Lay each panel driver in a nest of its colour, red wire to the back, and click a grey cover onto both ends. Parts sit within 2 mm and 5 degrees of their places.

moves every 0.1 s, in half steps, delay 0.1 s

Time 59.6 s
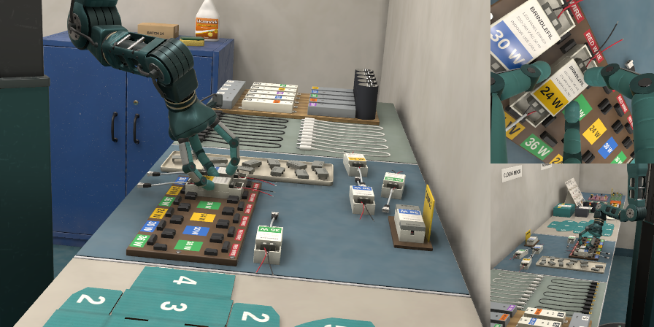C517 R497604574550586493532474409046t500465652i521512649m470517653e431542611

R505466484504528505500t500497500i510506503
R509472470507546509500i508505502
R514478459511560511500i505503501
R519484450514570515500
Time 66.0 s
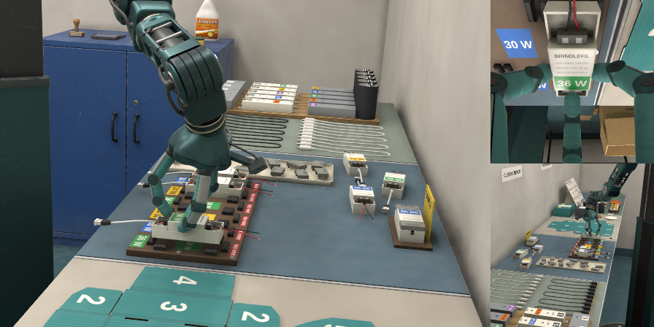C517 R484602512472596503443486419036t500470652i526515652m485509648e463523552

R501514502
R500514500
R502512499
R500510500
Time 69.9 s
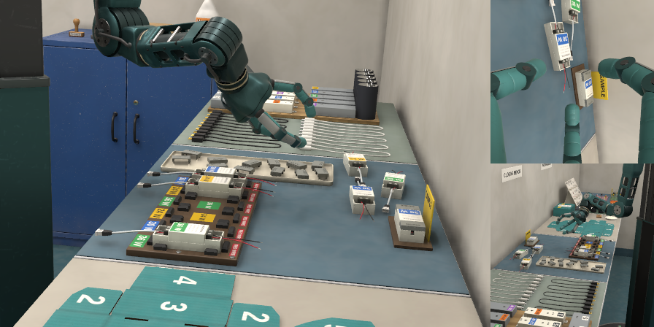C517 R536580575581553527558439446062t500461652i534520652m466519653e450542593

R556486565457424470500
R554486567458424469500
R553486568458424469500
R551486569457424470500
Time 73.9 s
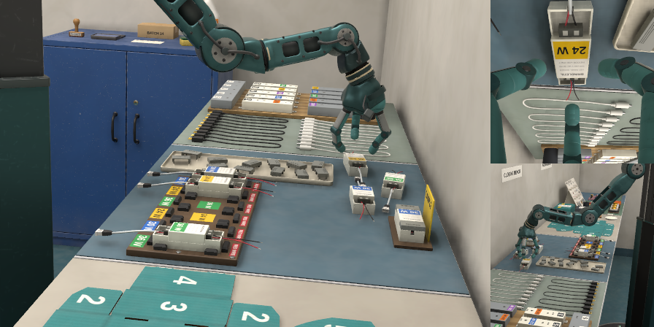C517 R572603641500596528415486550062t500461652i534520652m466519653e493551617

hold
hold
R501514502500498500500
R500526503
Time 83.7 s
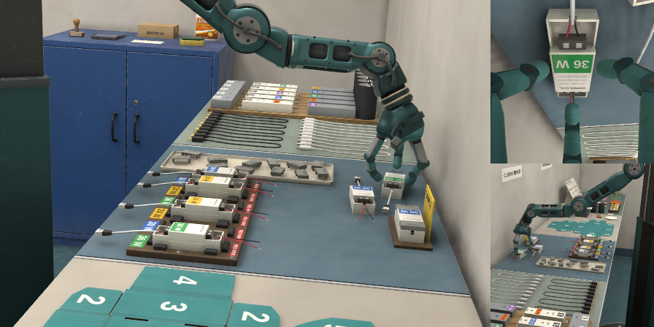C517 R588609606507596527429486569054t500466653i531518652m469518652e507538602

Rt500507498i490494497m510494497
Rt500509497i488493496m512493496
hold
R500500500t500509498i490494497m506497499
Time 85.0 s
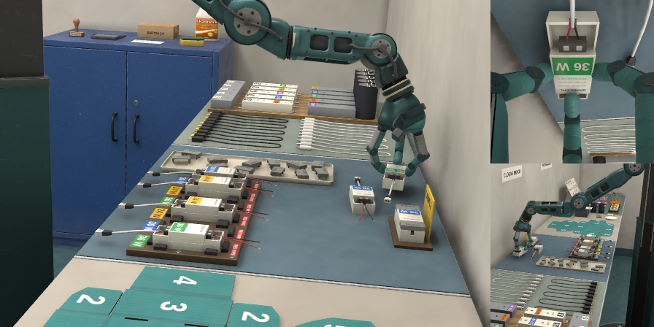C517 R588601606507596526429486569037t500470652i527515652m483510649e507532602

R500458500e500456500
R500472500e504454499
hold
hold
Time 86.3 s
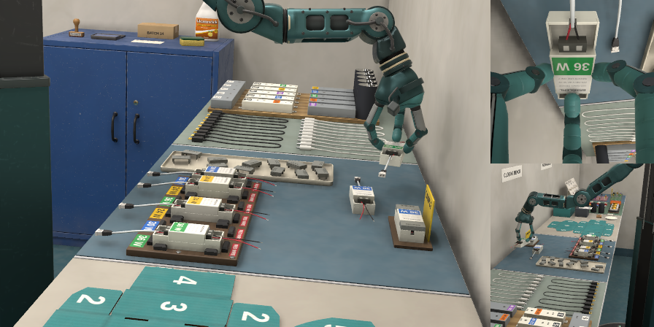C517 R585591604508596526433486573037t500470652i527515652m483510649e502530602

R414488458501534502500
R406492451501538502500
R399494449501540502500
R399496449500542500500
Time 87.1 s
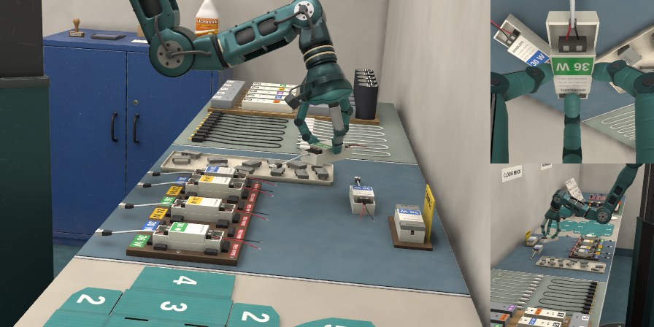C517 R548589585521596519480485597037t500470652i527515652m483510649e470552598

R397508446500546500500
R395512447500546500500
R395514447498548501500
R397518449498548501500
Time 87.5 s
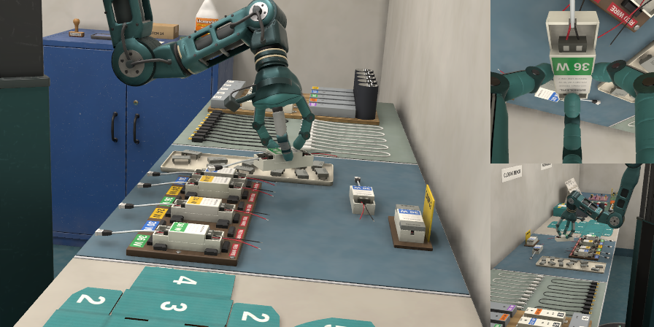C517 R527590574527596512511485598037t500470652i527515652m483510649e453557599

R402522449498546501500
R408526453498544501500
R421528460497540502500
R437532468498532504500
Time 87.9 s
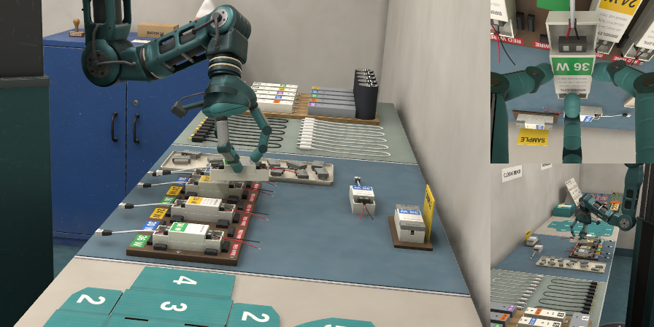C517 R506594564529596502543485589037t500470652i527515652m483510649e439558602

R457534478500520503500
R476532486501512502500
R491520495
hold
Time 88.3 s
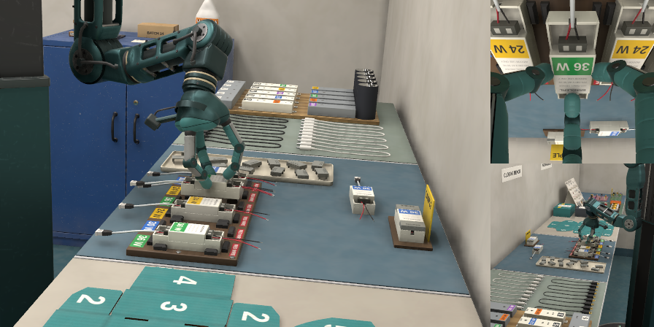C517 R496601559528596497557486581037t500470652i527515652m483510649e433558605

R500500500
hold
R500500500
R500504500
R499508498
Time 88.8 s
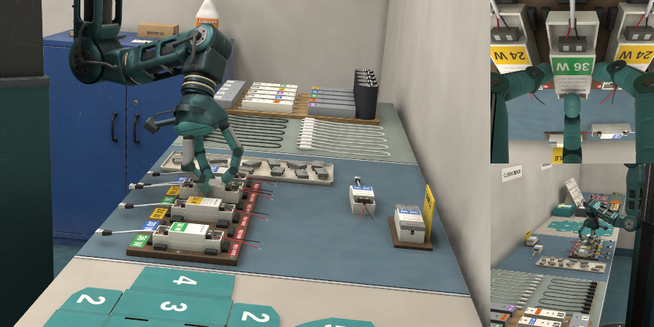C517 R496602559528596497558486581037t500470652i527515652m483510649e433558605

R499512498
R500514500
R498514501
R498510501
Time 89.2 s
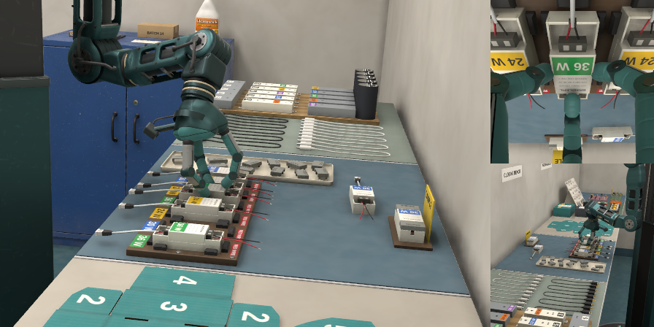C517 R496605558528596497558486580036t500470652i527515652m483510649e433558605

R500506500
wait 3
R500502500t500504499i495497499
Rt500501500i499500500
Rt500499500i501500500m499501500
Rt500498500i501501500m498501500
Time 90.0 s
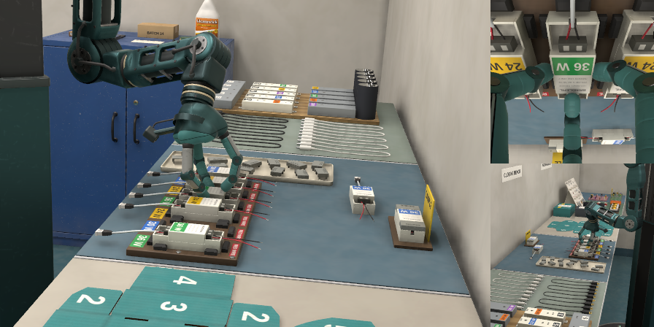C517 R496606558528596497558486581039t500469652i528516652m483510649e432558605

R500500500t500498500i502501500m497502500
R500496500t500497500i502501500
R500486500t500495500i505503500m490506502
R501476502500498500500t500498500i503502500
R515468506502490499500t500495500i506503500m488507503
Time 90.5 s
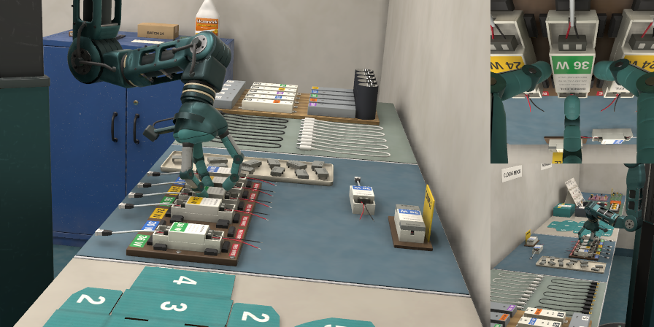C517 R496604558528596497558486581048t500465653i531518652m477513650e433558605

R534466511502478499500i503502500m491505502
R560468519503462498500i502501500
R581476526506448498500
R595484530507438499500m498501500
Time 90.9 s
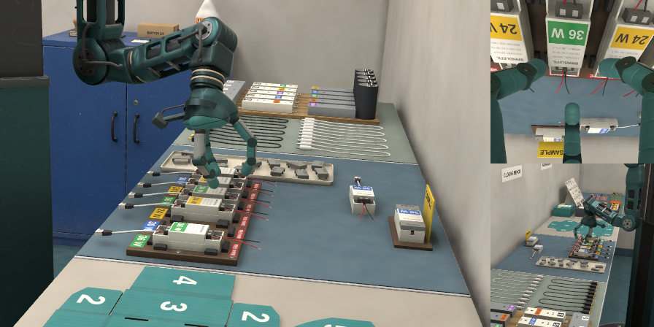C517 R502599561528596502545485588061t500461653i535520652m468519652e437558603

R603490534507432499500
R607494536507430499500
R607496536504430499500
R607498536504430499500
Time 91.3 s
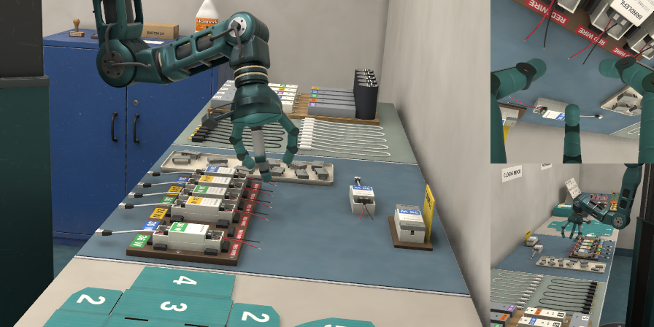C517 R522596568523595519502480598063t500461653i535520652m466520652e451557597

R605500535503430498500
R604504533503432498500
R601508533503434498500
R599510532502438499500
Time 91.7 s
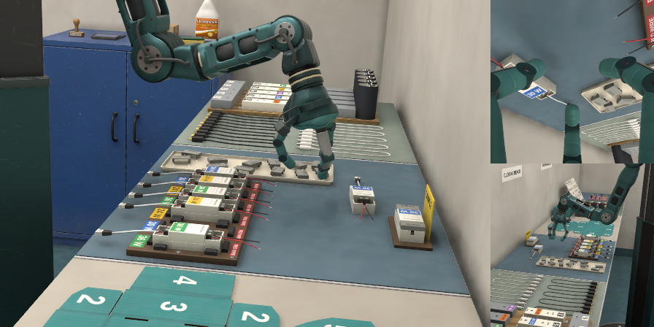C517 R544596575511595530455478586063t500461653i535520652m466520652e468552593

R591514528500442497500
R577518524499452496500
R559520517502464496500
R537520512502478499500
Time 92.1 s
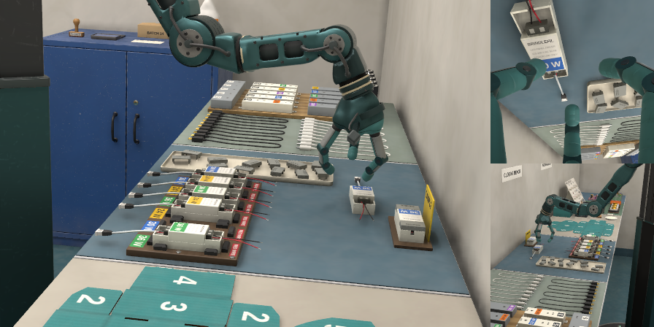C517 R563599582497594533422478558063t500461653i535520652m466520652e488541589

R521520507500488500500
hold
R503504500
hold
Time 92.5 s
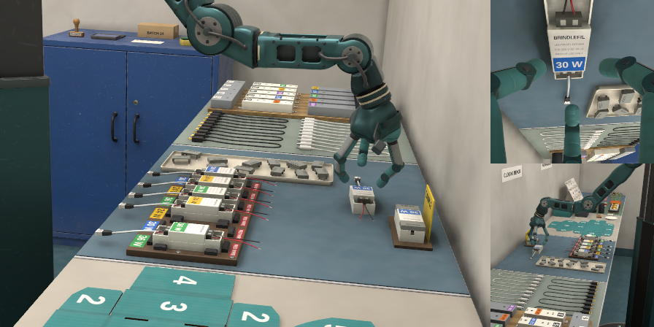C517 R567602583494594533417477551063t500461653i535520652m466520652e492538589

hold
R500514500500502500500
R500526500500504500500
R501530502
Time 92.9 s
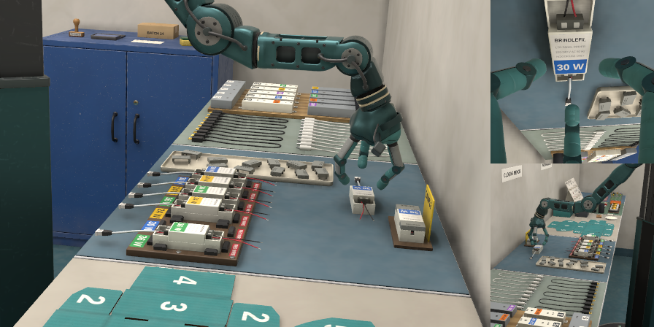C517 R567605583495594533418477553063t500461653i535520652m466520652e492538589

R500524500t500503500i498499500m502499500
R500516500t500509500i493496500m507496500
R500510500t500505500i495497500m504498500
Rt500504499i494497499m505497499
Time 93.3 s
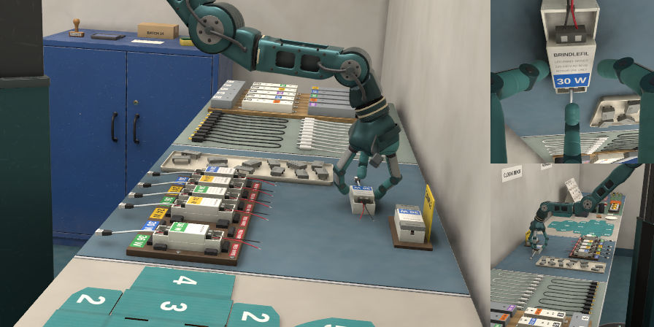C517 R568609583495594533418478553052t500467653i530517652m470517652e493537589

R500502500t500502500i499499500m501499500
Rt500505500i496498500m504498500
hold
Rt500499500i501500500m503498500
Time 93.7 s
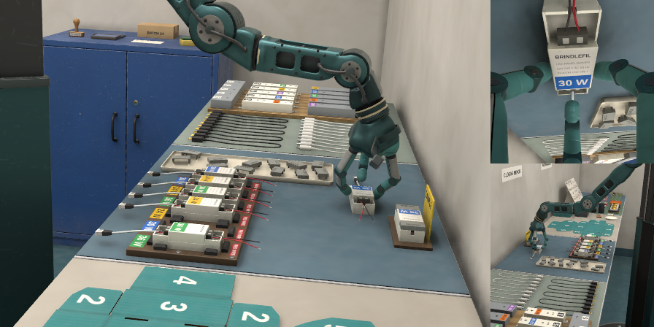C517 R568609583495594533418478553047t500469653i528516652m472516652e493537589

Rt500502499i497498499
Rt500506498i493496497m505497498
Rt500510497i489493496m508495497
Rt500510497i489493496m508495497
R500490500i488493496m506496498e500490500
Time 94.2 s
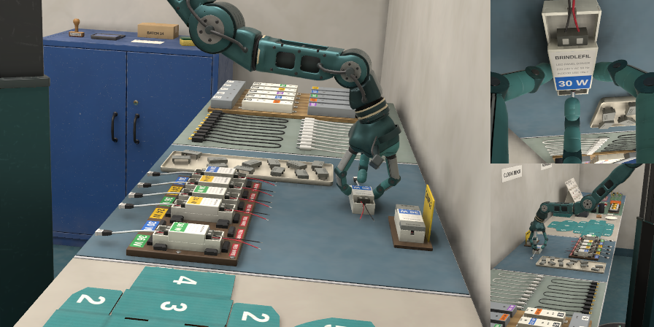C517 R568609583495594533418478553041t500470652i527516652m478513651e493537589

R500472500e500474500
R500456500t500509497e500460500
R500448500e497456500
R498446501e497458500
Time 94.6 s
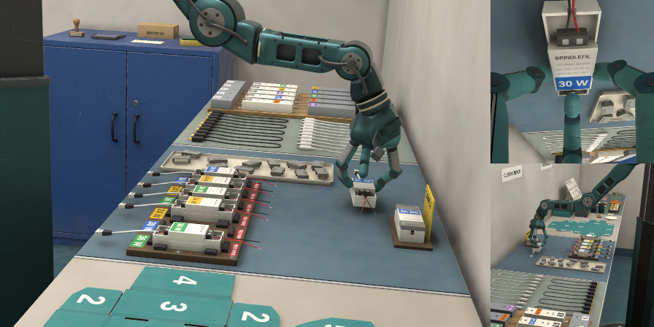C517 R568604583496594533418478553036t500471652i527516652m484509649e493533589

R498452501e497458500
R500466500e502454499
R500484500e503468498
hold
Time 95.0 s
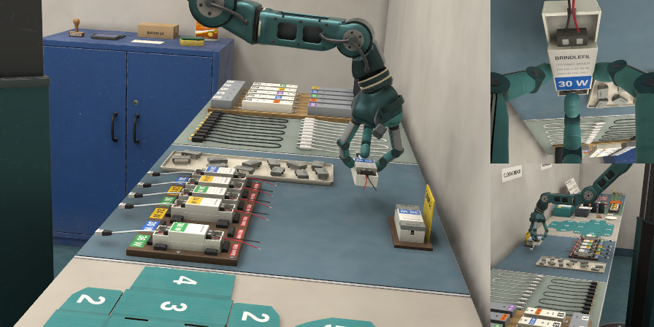C517 R568595583496594533418478553036t500471652i527516652m484509649e493524589

hold
hold
hold
R495482496499510498500
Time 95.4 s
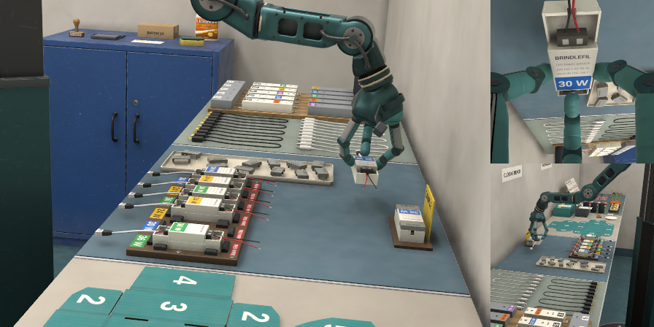C517 R568594583495594533418478553036t500471652i527516652m484509649e493522589

R489466493499522498500
R481470485500536500500
R474482477504550502500
R467492467507566502500
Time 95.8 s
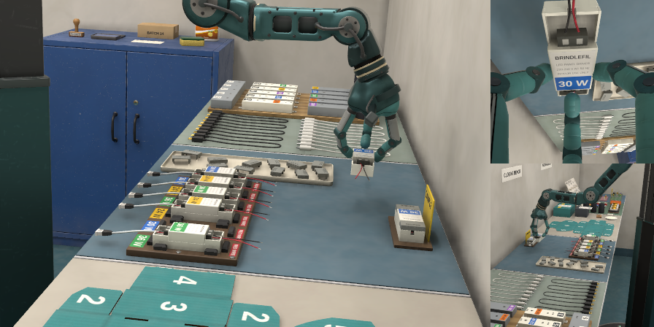C517 R565589581502594533429478567036t500471652i527516652m484509649e487527590

R463496463507576502500
R458498459508582501500
R457496458508586501500
R454498457510588500500
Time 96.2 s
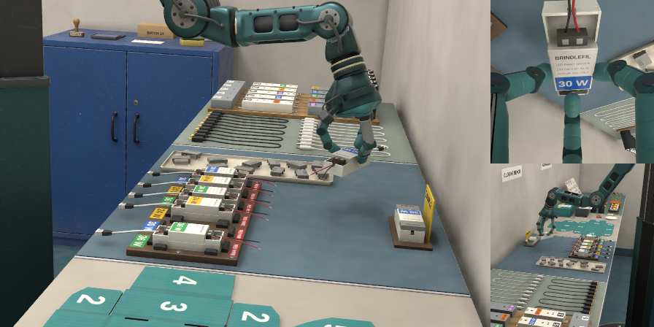C517 R558589573520593532474473593036t500471652i527516652m484509649e478533590

R454498457510588500500
R451500457509586498500
R451500457508586497500
R448502456508588494500
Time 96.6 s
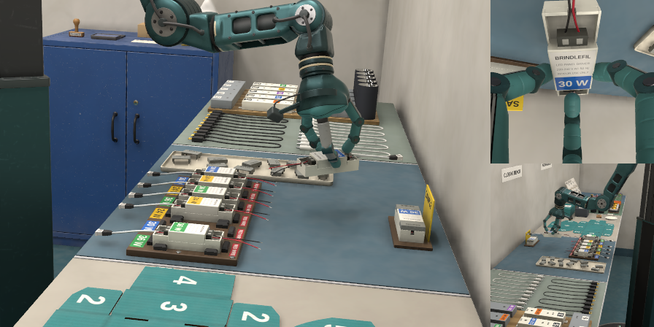C517 R549588564538590520531467589036t500471652i527516652m484509649e470537590

R448502459508588494500
R445502462508586494500
R445502462507586492500
R442502461507586489500
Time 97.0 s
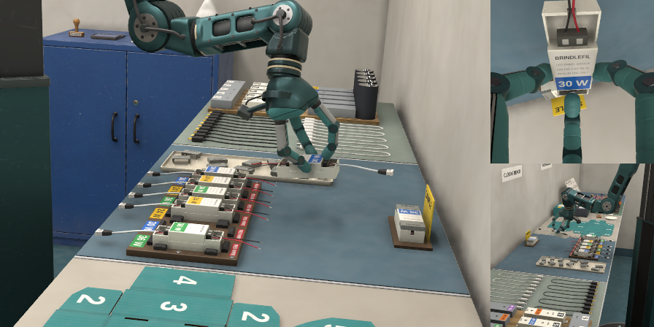C517 R539589556548588501571461559036t500471652i527516652m484509649e464539591

R442504464507586489500
R440504465507586489500
R441504467507586489500
R440506468507586489500
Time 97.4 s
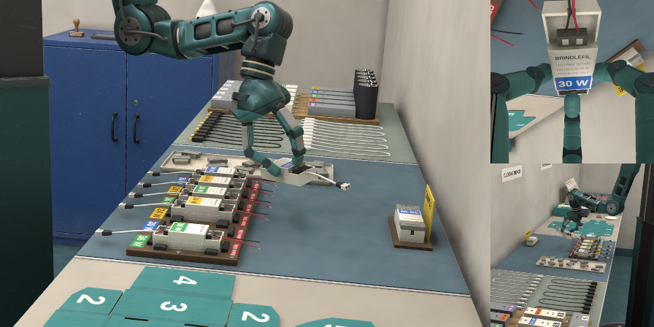C517 R527589548547585476588453507036t500471652i527516652m484509649e457541593

R441506470507586489500
R439508471507588489500
R442508471507586489500
R444510473510586490500
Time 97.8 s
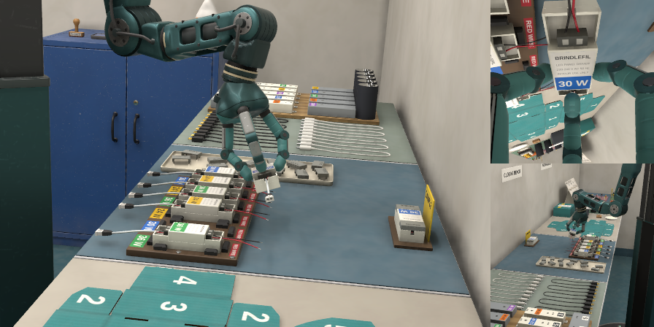C517 R515590541532583455572448454036t500471652i527516652m484509649e453542593

R445508475511586491500
R446510476512588493500
R449510476515588496500
R453512476520586500500
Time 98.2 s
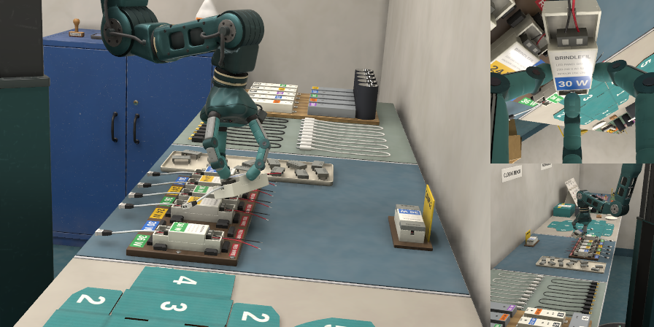C517 R503593536507586449528449418036t500471652i527515652m484509649e452542592

R455512474522584503500
R456516473525582506500
R459518474528576506500
R466522476529564508500
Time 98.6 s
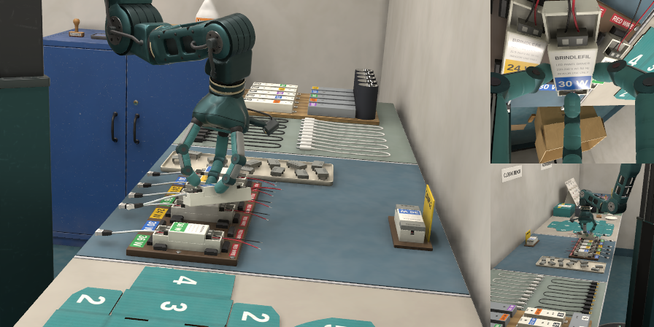C517 R492596531480592467476463410036t500471652i527515652m484509649e455540584

R474524480525550509500
R483522485518532506500
R491518492512516503500
R498512497507506499500
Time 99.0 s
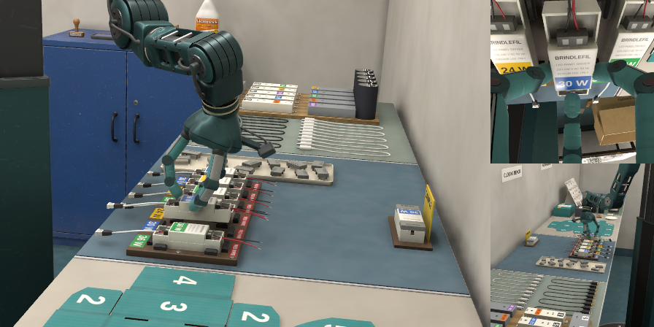C517 R486601528467594494446475420036t500471652i527516652m484509649e459535572

R500504500
hold
hold
R501504502
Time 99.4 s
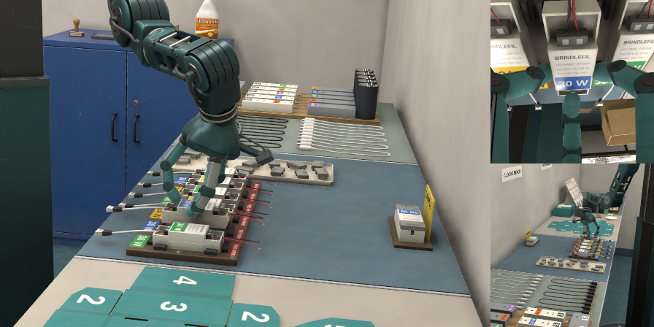C517 R486602528467594498443478421036t500471652i527516652m484509649e459534570

R501510502500502500500
R501514502
R500514500
R500514500t500510497i490493497
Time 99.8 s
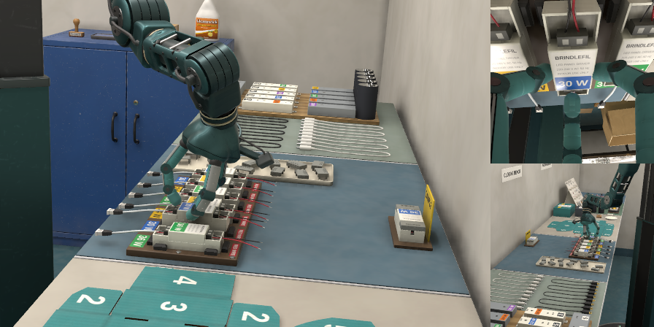C517 R486604528467594498443478421036t500471652i527516652m484509649e460534570

R500512500
hold
hold
hold
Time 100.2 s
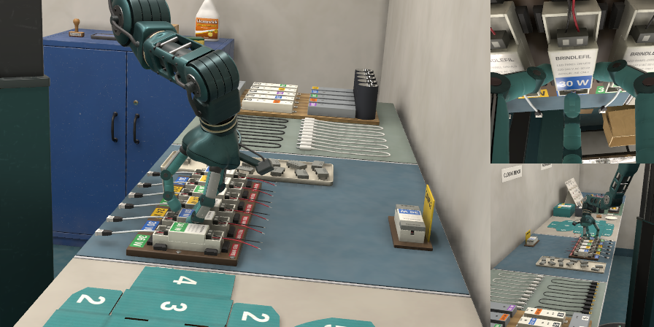C517 R486606528467594498443478421036t500471652i527516652m484509649e460534569

R500502500t500505499i494496499
Rt500499500i499500500
Ri501501500m499501500
Rt500499500i502501500m498501500
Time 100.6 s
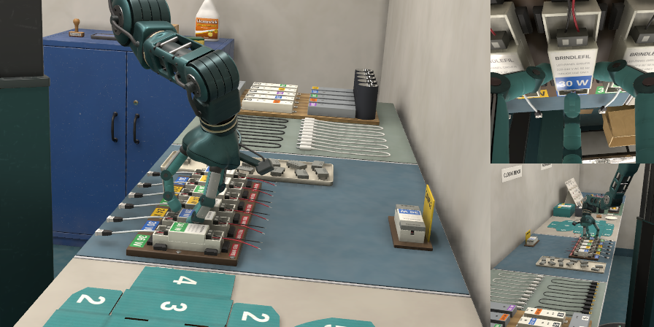C517 R486606528467594498443478421037t500470653i528516653m484509649e460534569

R501500502t500498500i502501500m497502501
R501496502t500497500i502501500
R500484500t500494500i505503500m490506502
R500470503t500496500i504502500m489506502
R500466513496504498500i502501500m490506502
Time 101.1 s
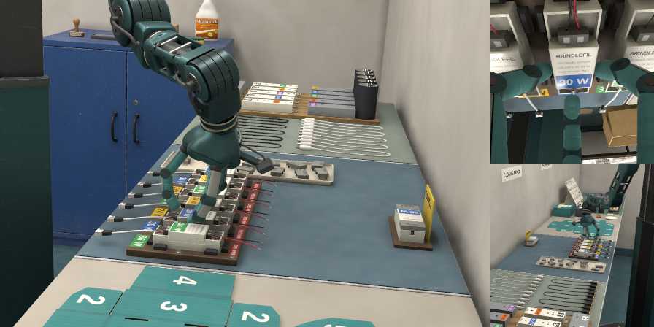C517 R486604528467594498443478421049t500465653i532518653m478513650e459534570

R502470529492506496500i499499500m494504502
R505478555489506493500m496502501
R509482579491504492500
R510486604496500488500
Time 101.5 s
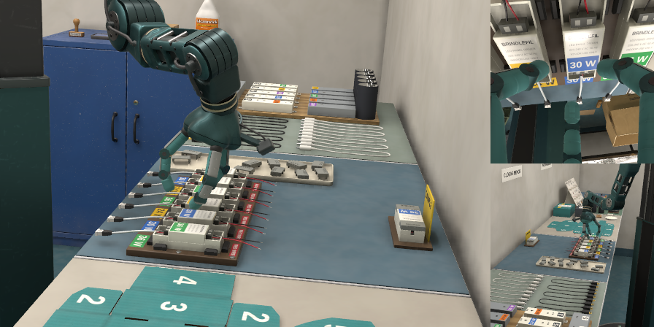C517 R487599533470595494440476424056t500464653i532519653m470517652e456538577

R510488617500492487500
R508492621507486487500
R508494621512480486500
R508496621516474488500
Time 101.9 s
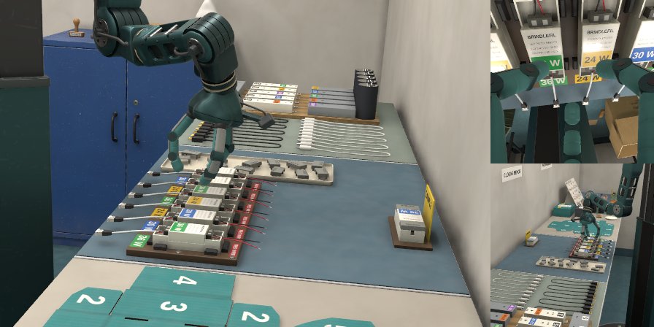C517 R489596556478597492441481422056t500464653i532518653m469518652e446542594

R506498622519470488500
R506500619521466488500
R506500619524464489500
R506502619525460490500
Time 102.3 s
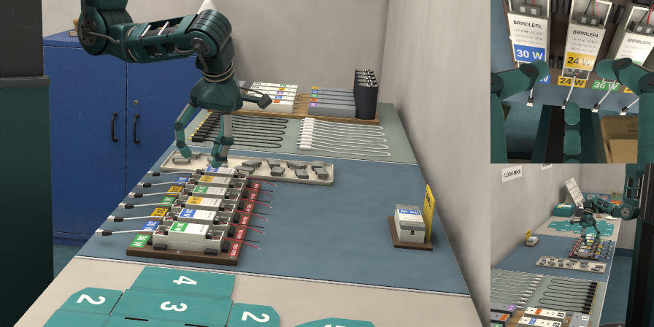C517 R491596584489599502460497408056t500464653i532518653m469518652e436543604

R505506618528458491500
R504510619530456489500
R504512616530456489500
R506516612528456491500
